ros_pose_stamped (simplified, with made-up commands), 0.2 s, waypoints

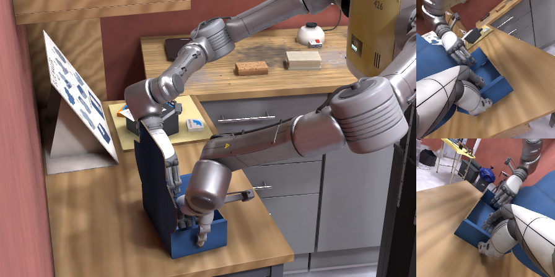R 632 4 47, -1 6 -100, -10 99 6, 28, tips 16 32 133, 25 74 135, 6 77 134, -11 73 131. L 610 208 37, 0 0 -100, -8 100 0, 4, tips 17 -42 133, 25 -62 135, 6 -62 134, -11 -62 131. Base. Camera 896 1332 911, -23 -85 -47, -96 27 -1
right_pose: {position: {x: 0.6317, y: 0.0036, z: 0.0468}, orientation: {x: 0.049, y: -0.998, z: -0.029, w: 0.003}}
right_gripper: {position: 0.0276}
right_thumb: {thumb_x: 0.0156, thumb_y: 0.0318, thumb_z: 0.1329}
right_index: {index_x: 0.0250, index_y: 0.0744, index_z: 0.1349}
right_middle: {middle_x: 0.0065, middle_y: 0.0768, middle_z: 0.1342}
right_ring: {ring_x: -0.0109, ring_y: 0.0729, ring_z: 0.1311}
left_pose: {position: {x: 0.6098, y: 0.2075, z: 0.0372}, orientation: {x: -0.041, y: 0.999, z: 0.000, w: 0.001}}
left_gripper: {position: 0.0036}
left_thumb: {thumb_x: 0.0172, thumb_y: -0.0420, thumb_z: 0.1334}
left_index: {index_x: 0.0251, index_y: -0.0616, index_z: 0.1350}
left_middle: {middle_x: 0.0065, middle_y: -0.0620, middle_z: 0.1342}
left_ring: {ring_x: -0.0105, ring_y: -0.0618, ring_z: 0.1310}
base: {forward: 0.0000, left: 0.0000, turn_left: 0.000}

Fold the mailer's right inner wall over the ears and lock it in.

right_pose: {position: {x: 0.6328, y: 0.0013, z: 0.0442}, orientation: {x: 0.051, y: -0.999, z: -0.010, w: 0.000}}
right_gripper: {position: 0.0232}
right_thumb: {thumb_x: 0.0151, thumb_y: 0.0342, thumb_z: 0.1330}
right_index: {index_x: 0.0249, index_y: 0.0719, index_z: 0.1346}
right_middle: {middle_x: 0.0065, middle_y: 0.0758, middle_z: 0.1342}
right_ring: {ring_x: -0.0109, ring_y: 0.0728, ring_z: 0.1311}
left_pose: {position: {x: 0.6097, y: 0.2077, z: 0.0358}, orientation: {x: -0.041, y: 0.999, z: 0.001, w: 0.001}}
left_gripper: {position: 0.0000}
left_thumb: {thumb_x: 0.0132, thumb_y: -0.0711, thumb_z: 0.1203}
left_index: {index_x: 0.0221, index_y: -0.0440, index_z: 0.1272}
left_middle: {middle_x: 0.0060, middle_y: -0.0544, middle_z: 0.1305}
left_ring: {ring_x: -0.0105, ring_y: -0.0588, ring_z: 0.1296}
base: {forward: 0.0002, left: 0.0000, turn_left: 0.000}
